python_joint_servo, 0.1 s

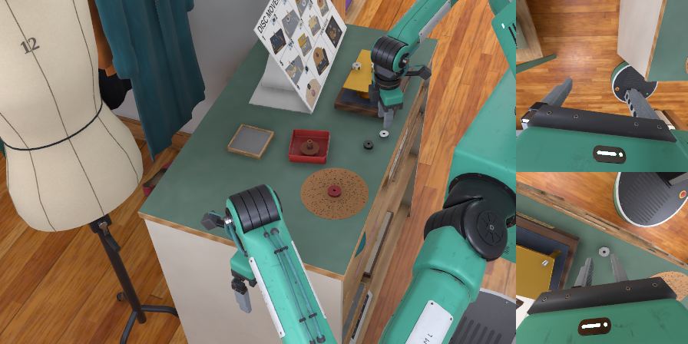R joints 106 46 -110 129 -87 77 36, 432 -170 65, 0 -1 -100, -71 70 -1, 34. L joints -51 84 79 125 104 -115 33, 348 489 224, 0 0 -100, 0 -100 0, 110. Torso joints 608. Base. Camera -75 965 1209, 44 -52 -73, -82 -57 -9
right.servo_j([1.848, 0.794, -1.927, 2.252, -1.517, 1.338, 0.626])
right.gripper.move(0.034)
left.servo_j([-0.885, 1.465, 1.386, 2.183, 1.816, -2.013, 0.568])
left.gripper.move(0.110)
torso.move(0.608)
base.move(0.000, 0.000, 0.000)

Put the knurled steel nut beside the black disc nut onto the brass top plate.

right.servo_j([1.811, 0.782, -1.939, 2.253, -1.562, 1.313, 0.587])
